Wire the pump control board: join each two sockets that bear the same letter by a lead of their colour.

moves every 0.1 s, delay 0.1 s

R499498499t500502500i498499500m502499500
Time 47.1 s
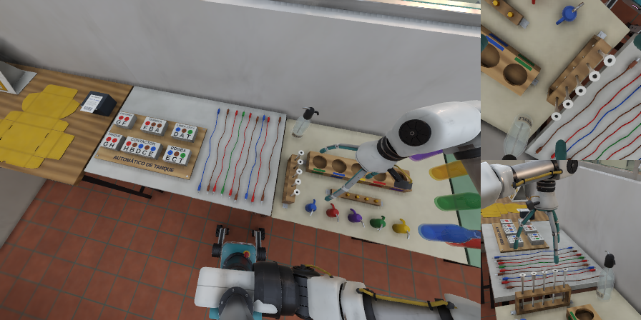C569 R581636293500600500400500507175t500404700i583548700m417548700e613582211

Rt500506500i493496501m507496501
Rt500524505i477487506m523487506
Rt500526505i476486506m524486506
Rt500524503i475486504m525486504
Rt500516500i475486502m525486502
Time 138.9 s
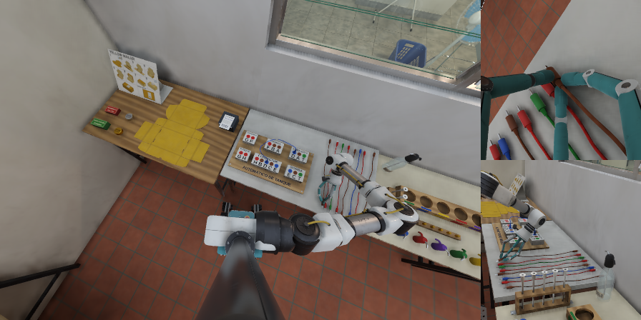C568 R627769290484573434518568571007t500485700i506503700m493504700e641664261

R499460499
R499475499
hold
hold
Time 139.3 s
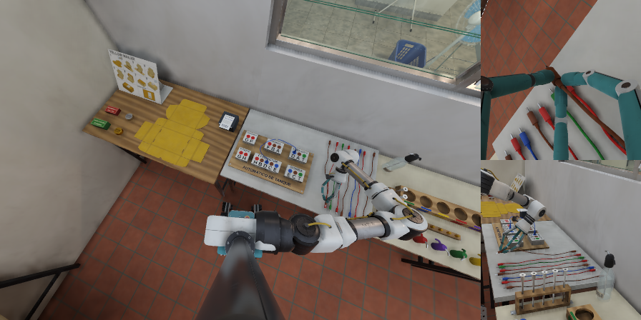C568 R628758290484573434518568571007t500485700i506503700m493504700e642660256

hold
hold
R499483502504500499500
R499467505509500498500
R499448507517501496500
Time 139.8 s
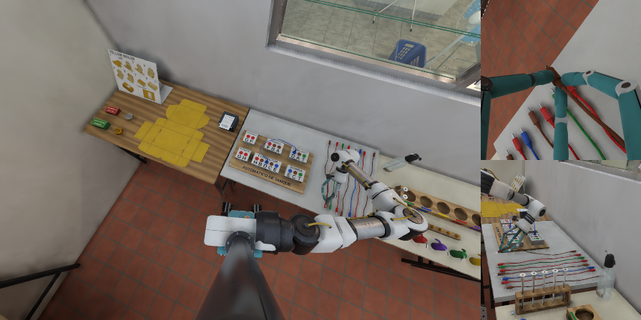C568 R627757290484574434518568571007t500485700i506503700m493504700e642660255

R498436508522502495500
R496429512524503494500
R492429518524503495500
R484434527521502495500
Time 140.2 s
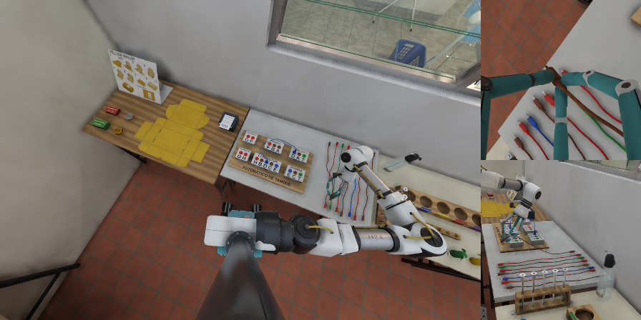C568 R627739295488587452522549584007t500485700i506503700m493504700e643652240

R476442535519502496500
R467455542517502496500
R460468547516503496500
R454480550515503496500
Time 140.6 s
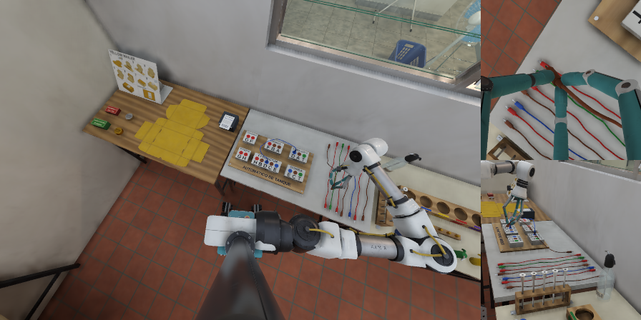C568 R622721307492596474526527593007t500485700i506503700m493504700e642649235

R451489552515503496500
R450494552516502496500
R450496552516502496500
R449497551517502496500
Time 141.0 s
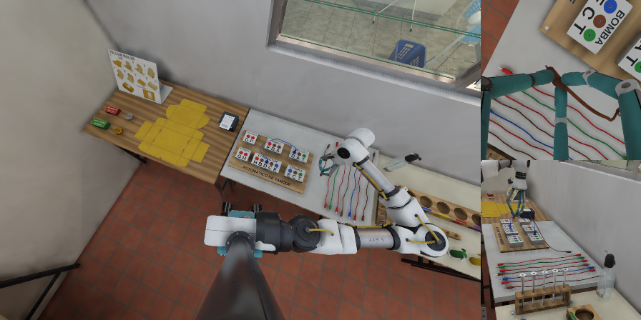C568 R607716325496600491530510595007t500485700i506503700m493504700e643651246

R449498552517502496500e497507543
R449498552516502496500
R449497552516502495500
R449498552516503495500
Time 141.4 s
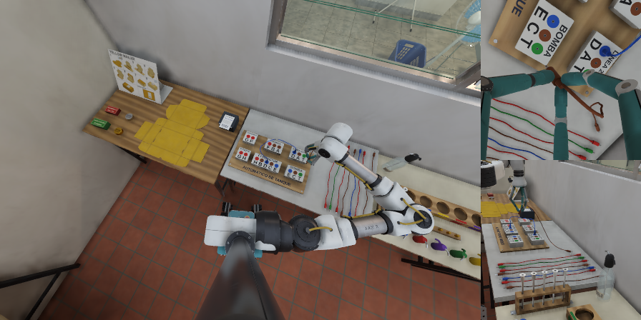C568 R591716344501600509532491594007t500485700i506503700m493504700e642654262

R449498551517502495500
R449499551517502495500
R449501551516502495500
R450508550515502495500
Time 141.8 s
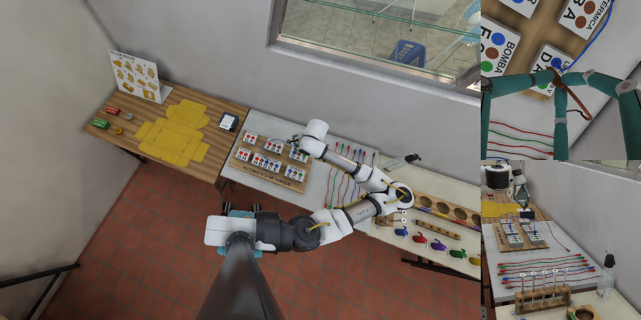C568 R575716362507596527534472590007t500485700i506503700m493504700e636659282

R453518548514502496500
R461535540511501497500e473528536
R470550530507501498500e480528523
R482560517
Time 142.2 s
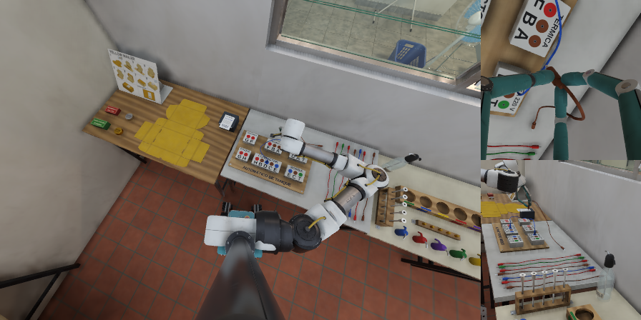C568 R561721379513591540534458584007t500485700i506503700m493504700e626667299

R491563508
R496557502
R498547499
R499530499
